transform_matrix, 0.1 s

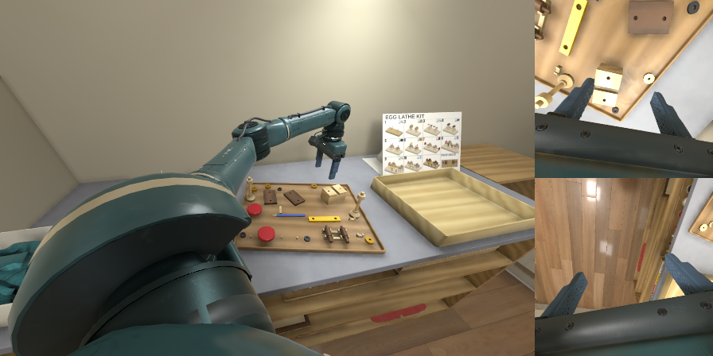R 479 -95 334, 0 0 -100, 0 100 0, 110. L 568 438 141, -1 -1 -100, 25 97 -1, 80. Base. Head 57 34. Camera 77 74 495, 45 69 -56, 84 -54 0
right matrix: -1.000 0.001 0.000 0.479 0.001 1.000 0.000 -0.095 0.000 0.000 -1.000 0.334; gripper: 0.110
left matrix: -0.968 0.250 -0.007 0.568 0.250 0.968 -0.007 0.438 0.005 -0.008 -1.000 0.141; gripper: 0.080
base: 0.000 0.000 0.000
head: 1.000 0.600

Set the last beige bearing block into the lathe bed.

left matrix: -0.967 0.254 -0.001 0.598 0.254 0.967 -0.003 0.405 0.000 -0.003 -1.000 0.118
